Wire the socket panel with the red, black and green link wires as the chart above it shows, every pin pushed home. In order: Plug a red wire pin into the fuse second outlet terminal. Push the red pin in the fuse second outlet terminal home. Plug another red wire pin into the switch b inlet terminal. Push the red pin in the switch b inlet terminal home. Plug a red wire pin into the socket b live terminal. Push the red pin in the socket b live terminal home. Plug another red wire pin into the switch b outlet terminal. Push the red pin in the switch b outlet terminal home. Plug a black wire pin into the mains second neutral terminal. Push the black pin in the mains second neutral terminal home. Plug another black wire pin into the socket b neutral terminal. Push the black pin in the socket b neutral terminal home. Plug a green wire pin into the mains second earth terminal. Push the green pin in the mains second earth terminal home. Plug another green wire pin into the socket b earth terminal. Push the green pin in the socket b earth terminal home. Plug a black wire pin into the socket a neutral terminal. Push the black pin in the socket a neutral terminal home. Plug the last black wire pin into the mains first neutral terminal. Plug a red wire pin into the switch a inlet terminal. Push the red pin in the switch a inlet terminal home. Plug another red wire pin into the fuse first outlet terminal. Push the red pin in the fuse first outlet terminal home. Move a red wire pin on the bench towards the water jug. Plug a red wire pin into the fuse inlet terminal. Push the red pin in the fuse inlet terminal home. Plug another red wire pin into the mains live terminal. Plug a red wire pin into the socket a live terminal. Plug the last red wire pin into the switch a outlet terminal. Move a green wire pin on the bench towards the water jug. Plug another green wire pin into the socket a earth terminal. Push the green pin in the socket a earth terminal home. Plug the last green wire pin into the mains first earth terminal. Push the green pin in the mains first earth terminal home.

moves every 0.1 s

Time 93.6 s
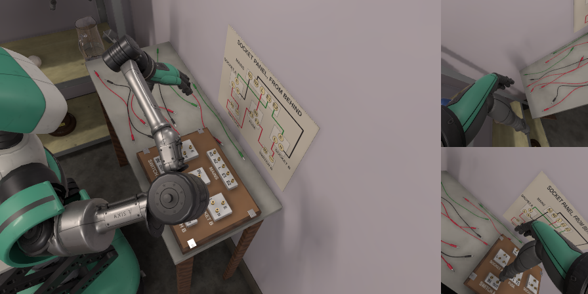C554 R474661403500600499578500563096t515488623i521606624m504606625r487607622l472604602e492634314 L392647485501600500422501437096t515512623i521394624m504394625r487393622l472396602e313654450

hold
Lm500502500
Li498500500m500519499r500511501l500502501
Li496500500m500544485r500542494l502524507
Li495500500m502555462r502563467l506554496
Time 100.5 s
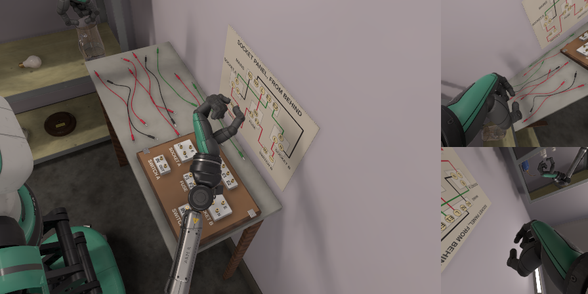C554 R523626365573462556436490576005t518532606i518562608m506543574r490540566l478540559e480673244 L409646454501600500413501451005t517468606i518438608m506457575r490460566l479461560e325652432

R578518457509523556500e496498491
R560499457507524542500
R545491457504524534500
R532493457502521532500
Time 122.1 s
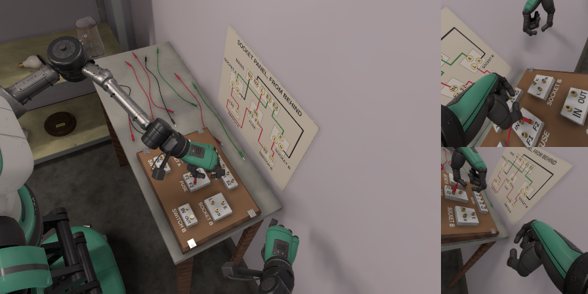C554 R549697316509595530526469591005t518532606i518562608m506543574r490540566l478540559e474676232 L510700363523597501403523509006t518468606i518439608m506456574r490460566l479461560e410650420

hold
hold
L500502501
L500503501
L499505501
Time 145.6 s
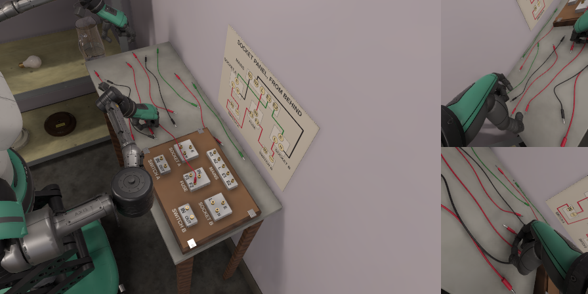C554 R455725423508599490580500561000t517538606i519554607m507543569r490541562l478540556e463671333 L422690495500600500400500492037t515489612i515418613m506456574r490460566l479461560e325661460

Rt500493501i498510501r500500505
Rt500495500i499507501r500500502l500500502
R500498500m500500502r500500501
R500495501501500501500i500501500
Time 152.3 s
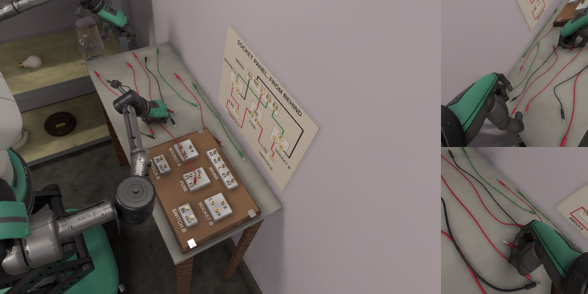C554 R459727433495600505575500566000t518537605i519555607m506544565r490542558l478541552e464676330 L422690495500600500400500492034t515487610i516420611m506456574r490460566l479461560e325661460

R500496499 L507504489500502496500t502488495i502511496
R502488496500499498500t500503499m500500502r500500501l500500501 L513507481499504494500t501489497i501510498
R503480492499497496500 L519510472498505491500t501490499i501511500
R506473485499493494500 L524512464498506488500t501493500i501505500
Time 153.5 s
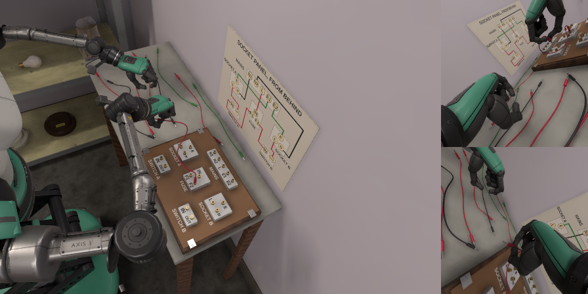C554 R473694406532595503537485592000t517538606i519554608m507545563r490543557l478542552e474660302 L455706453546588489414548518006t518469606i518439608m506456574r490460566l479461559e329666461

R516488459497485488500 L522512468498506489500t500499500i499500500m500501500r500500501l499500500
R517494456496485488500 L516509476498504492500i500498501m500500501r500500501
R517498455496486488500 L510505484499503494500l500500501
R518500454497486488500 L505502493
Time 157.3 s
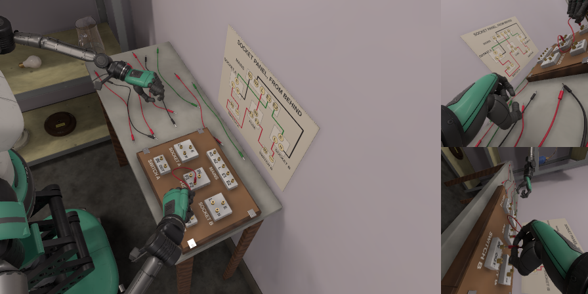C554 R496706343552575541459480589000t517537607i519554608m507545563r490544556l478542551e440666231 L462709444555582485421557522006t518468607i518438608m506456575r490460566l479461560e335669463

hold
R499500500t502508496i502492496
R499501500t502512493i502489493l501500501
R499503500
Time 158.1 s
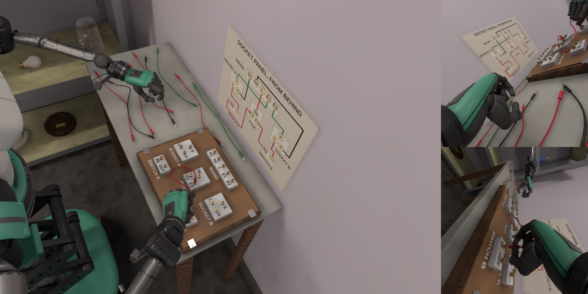C554 R496708343552575541459480589000t515538606i519555609m507545563r490544556l478542551e440666232 L462709444555582485421557522006t518468607i518438608m506456575r490460566l479461560e335669463

R500510499
hold
hold
hold
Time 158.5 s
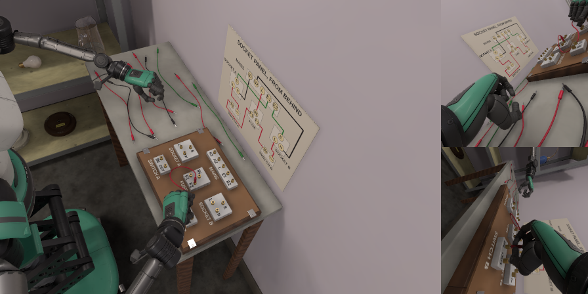C554 R496709343552575541459480589000t515538606i519555609m507545563r490544556l478542551e440667232 L462709444555582485421557522006t518468607i518438608m506456575r490460566l479461560e335669463

hold
hold
R501502499
R501500500
R502500500
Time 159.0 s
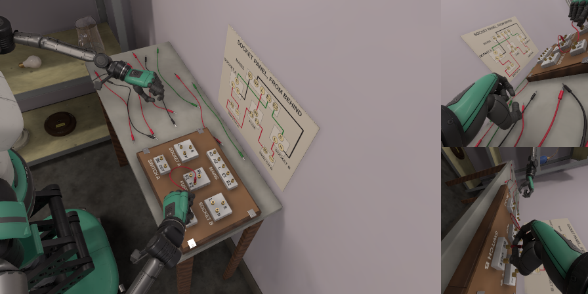C554 R496710343552575541459480589000t515538606i519555609m507545563r490544556l478542551e440667232 L462709444555582485421557522006t518468607i518438608m506456575r490460566l479461560e335669463

R503500500
R503500500
R503500500
hold
hold
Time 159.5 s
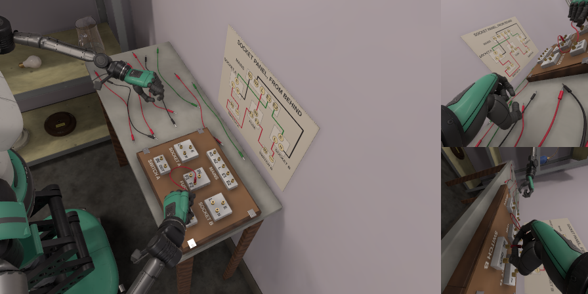C554 R496710343552575541459480589000t516538606i519555609m507545563r490544556l478542551e440667232 L462709443555582485421557522006t518468607i518438608m506456575r490460566l479461560e335669463

R502500500t503510495i502489493m500500501r500499500
R501498500500500501500t502504498i500496496m500499505r500498503l500500502
R499494500499500503500t502496501i500504498m500499508r500497507l501497505
R497489499498499507500t501494502i499506499m500499508r500498508l500498504
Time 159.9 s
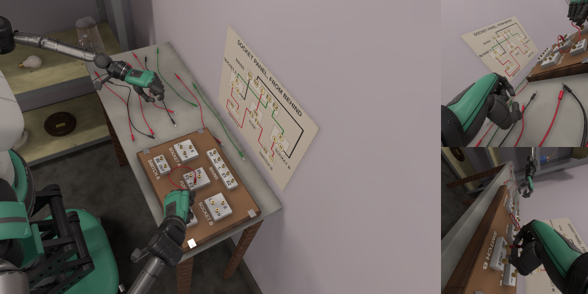C554 R496708343549577540459480589000t517537606i519557607m507544569r490541561l479540555e441667232 L463709444555582485421557522006t518468607i518438608m506456575r490460566l479461560e335669463

R495484498496498510500t501493502i499507500m500500506r500499506l500499503
R494483498495497512500t500496500i499504501m500499504r500499503l500500502
R494485503494497514500t500499499i500501500m500500502r500500502
R494488508493496516500l500500502e521496514
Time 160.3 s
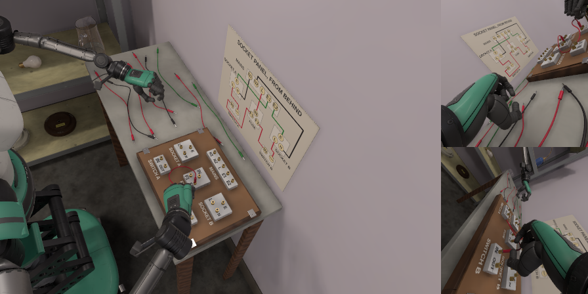C554 R493702343533588535459479589006t517532607i518562608m507543574r490540566l478539557e444666234 L462709443555582485421557522006t518468607i518438608m506456575r490460566l479461560e335669463

R493493514493496517500e526494519
R493496518493496517500l500500502e528493524
R497499518493497517500
R501500515493497516500l501500501
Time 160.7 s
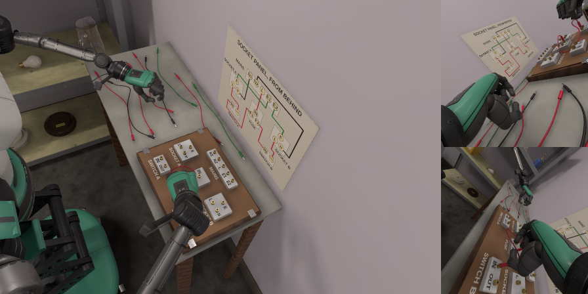C554 R490701350508596526460479589006t517532607i518562608m507544574r490540566l478539559e455664244 L462709444555582485421557522006t518468607i518438608m506456575r490460566l479461560e335668463

R505501510494497513500
R506501505496497510500
R504500502498499505500
hold
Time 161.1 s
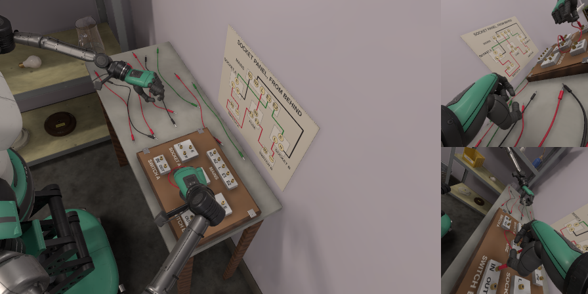C554 R491702351496598521460479589006t518532607i518562608m507544574r490540566l479539559e461663251 L462709444555582485421557522006t518468607i518438608m506456575r490460566l479461560e335668463

Rt500501500
R500500500
hold
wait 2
R500501500t499500500
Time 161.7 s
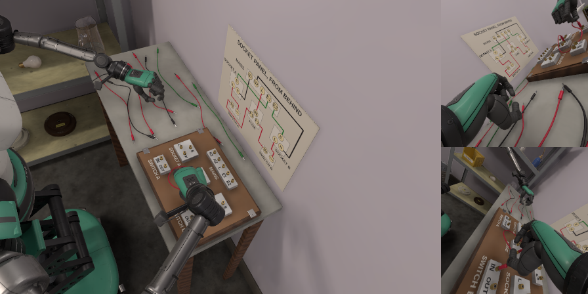C554 R491702352496598521460479589005t518532607i518562608m507544574r490540566l479539559e461663251 L462709444555582485421557522006t518468607i518438608m506456575r490460566l479461560e335668463

R501503501
R501505501
R501508500
R501510499
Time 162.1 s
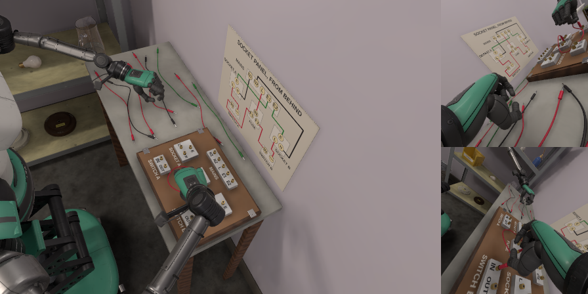C554 R491703352497598521460480589005t517533606i518562608m507544574r490540566l479539559e461664252 L462709444555582485421557522006t518468607i518438608m506456575r490460566l479461560e335668463

R501511499
R500512499t501499500
R500515499
R500515499
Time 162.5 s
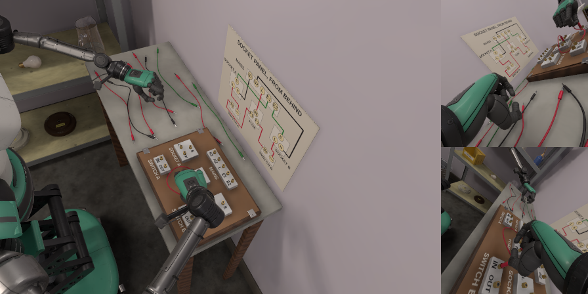C554 R491706352498598521460480589003t516534605i518562608m507544574r490540566l479539559e461664252 L462709443555582485421557522006t518468607i518438608m506456575r490460566l479461560e335668463

R500517499t502497502
R500517500
Rt503495503
Rt504495503
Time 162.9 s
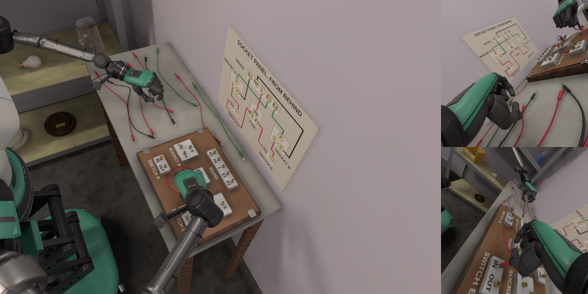C554 R491706351499598520460482590003t516535604i518562608m507544574r490540566l479539559e461664252 L462709443555582485421558522006t518468607i518438608m506456575r490460566l479461560e335668463

Rt504494504
Rt504491505i499503500
R500514499t504485504i499508500 L501500500500498502500
R500511499t504477504i498513500 L499499499499496504500
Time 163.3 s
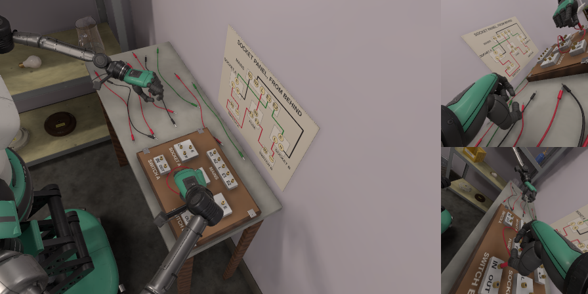C554 R491706352499598519459482590007t516532606i517565608m507544574r490540566l479539559e461664252 L462709444555582485420557521006t518468607i518438608m506456575r490460566l479461560e335668463

R501507498t502471505i498516504 L497498498499494505500
R501503497t500474504i498513505 L494498497499493506500e497484499
R502497495t500477502 L493497496499492507500
R504489493504502502500t500480500 L491497496498489509500
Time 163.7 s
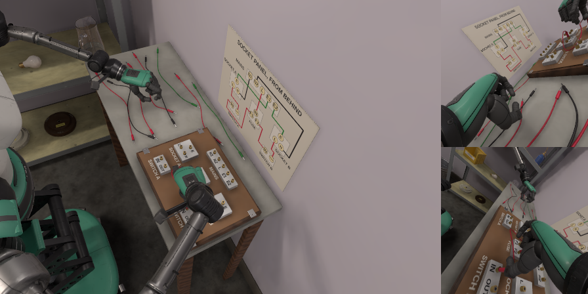C554 R491704353497598519459482589035t517513611i515582613m507544574r490540566l479539559e462664252 L459709443549586488415551512006t518468607i518438608m506456575r490460566l479461560e334661462

R507480492504503502500t499484499 L491495496498487510500
R511473491505506501500t500489499e495493494 L489495497498485511500
R517468489507509501500t499495501e492493490 L487496498498485512500
R525472485509512501500t499509502e490497488 L486496498497484512500
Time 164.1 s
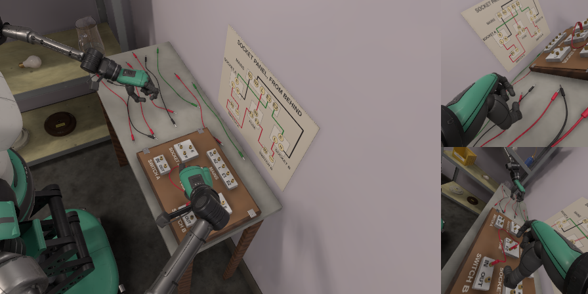C554 R496694349498597526467475591050t516498611i515582613m507544574r490540566l479539559e459662249 L454707441538592494407537493006t518468607i518438608m506456575r490460566l479461560e331661462

R533479480509514502500t499513502 L487497497497484512500
R541487475509515502500 L488495497498485512500
R545496473509515502500 L487497497498485512500
R545504473510515501500 L487497497498485512500
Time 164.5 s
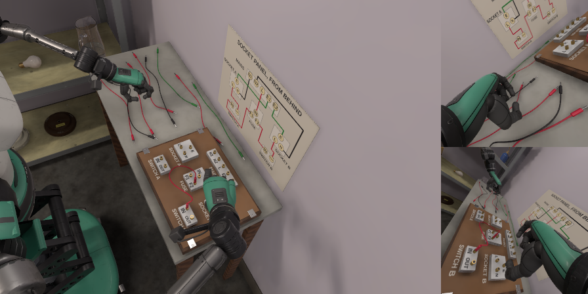C554 R510688342501593537485464592038t515510613i515582613m507544574r490540566l479539559e456663246 L449706441525597496406523473006t518468607i518438608m506456575r490460566l479461560e333659462

R542511475510516501500 L487497497497485512500
R537521478509516501500t500501500 L488497497497487512500
R531531482509515501500 L489497497498488510500e512487499
R524536485508514501500 L492498498499491508500e509489500
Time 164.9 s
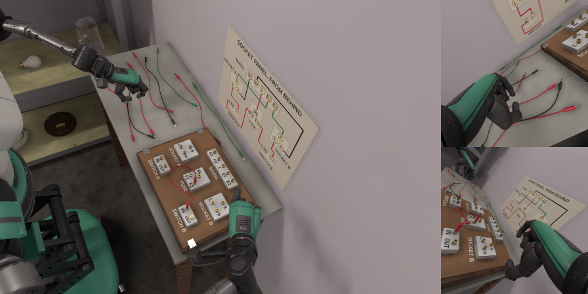C554 R528696332509586550508450586037t515511613i515582613m507544574r490540566l479539559e455666244 L442705439508600495413505451006t518468607i518438608m506456575r490460566l479461560e337655462

R518537488507513501500 L495498499499494505500
R513530492505510501500 L497500500500497503500
R508520496504506500500
R504509498502503500500
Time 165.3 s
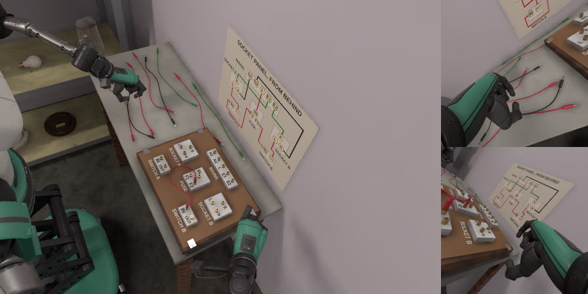C554 R535707329515583554521444580037t515511613i515582613m507544574r490540566l479539559e454670243 L441704439504600494416500446006t518468607i518438608m506456575r490460566l479461560e339654462

R501503499
hold
hold
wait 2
B502492500
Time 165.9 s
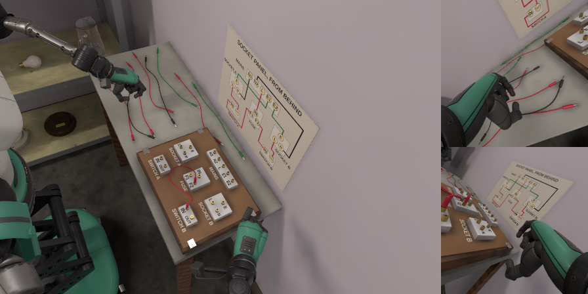C554 R535709329516582555522443579037t515511613i515582613m507544574r490540566l479539559e454670243 L441704439504600495415500447006t518468607i518438608m506456575r490460566l479461560e339654462

B505477500
B508461500
L504499494500500501500 B509452499
B510451499
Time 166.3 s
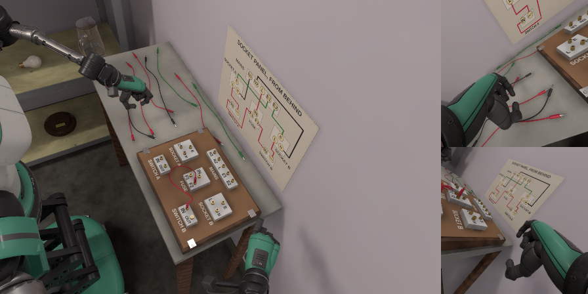C554 R544709318516582555522443579037t515511613i515582613m507544574r490540566l479539559e463670232 L450704428504600494415500447006t518468607i518438608m506456575r490460566l479461560e348654452

B508459499
B505474500
hold
hold
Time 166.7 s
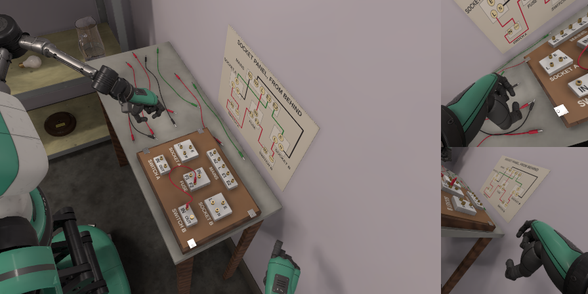C554 R553709308515582555522443579037t515511613i515582613m507544574r490540566l479539559e471670223 L459704417503600494415500447006t518468607i518438608m506456575r490460566l479461560e357654442

hold
hold
hold
hold
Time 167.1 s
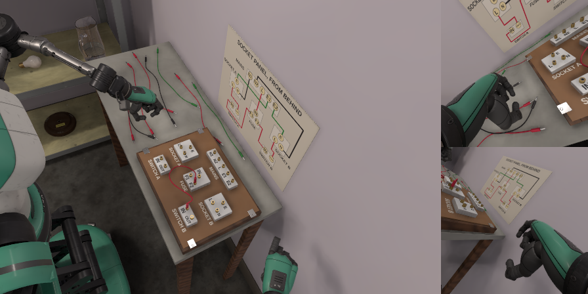C554 R552709309516582555522443579037t515511613i515582613m507544574r490540566l479539559e470670223 L458704419504600494415500447006t518468607i518438608m506456575r490460566l479461560e356654443

hold
hold
hold
hold
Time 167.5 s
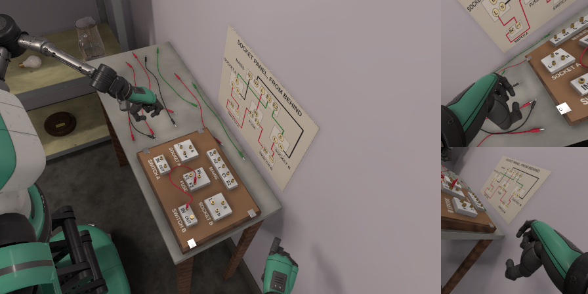C554 R552709309516582555522443579037t515511613i515582613m507544574r490540566l479539559e470670223 L458704419504600494415500447006t518468607i518438608m506456575r490460566l479461560e356654443

L499506500
L498515502500500499500
L496526503
L495532504500500498500
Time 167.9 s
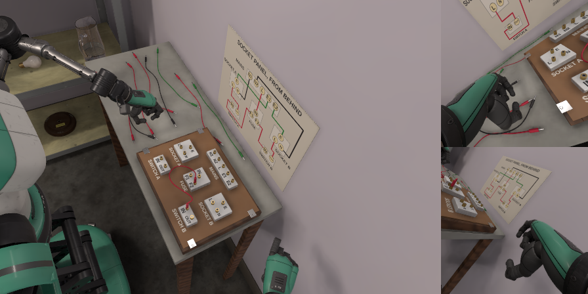C554 R552709309516582555522443579037t515511613i515582613m507544574r490540566l479539559e470670223 L457710419504600494415500447006t518468607i518438608m506456575r490460566l479461560e355656443

L496530503
L497524502
L498515501
L499507500
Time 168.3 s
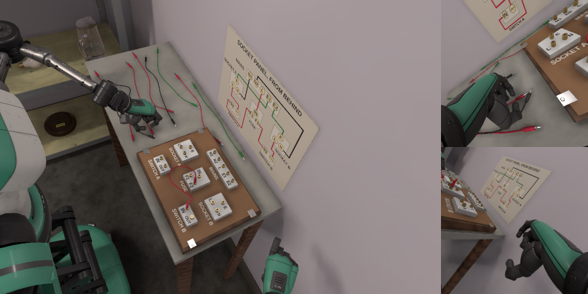C554 R552709309516582555522443579037t515511613i515582613m507544574r490540566l479539559e470670223 L456721420506600494415502447006t518468607i518438608m506456575r490460566l479461560e354660443

hold
L500501500
L500500500
hold
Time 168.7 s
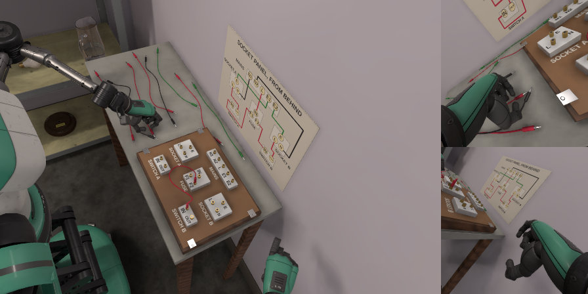C554 R552709309516582555522443579037t515511613i515582613m507544574r490540566l479539559e470670223 L456721420506600494415502447006t518468607i518438608m506456575r490460566l479461560e354660443

hold
L501502500
L503504501
L505507502
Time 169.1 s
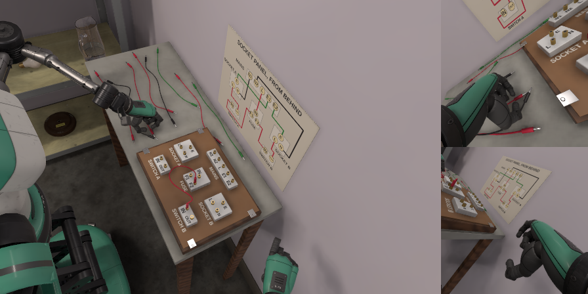C554 R552709309516582555522443579037t515511613i515582613m507544574r490540566l479539559e470670223 L457722421506600494415502447006t518468607i518438608m506456575r490460566l479461560e355660443

L505508502
L504508501500501499500
L502506501
L501504501e502497500
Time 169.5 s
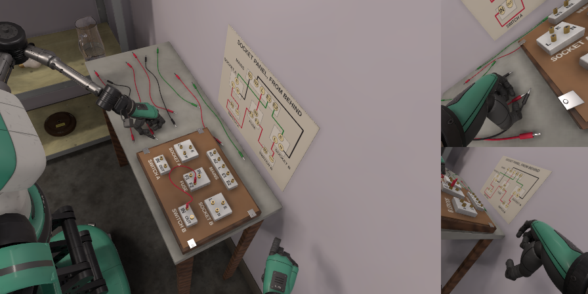C554 R552709309516582555522443579037t515511613i515582613m507544574r490540566l479539559e470670223 L458726421506600494415502447006t518468607i518438608m506456575r490460566l479461560e356660443

L501503501
hold
Li499500500
hold
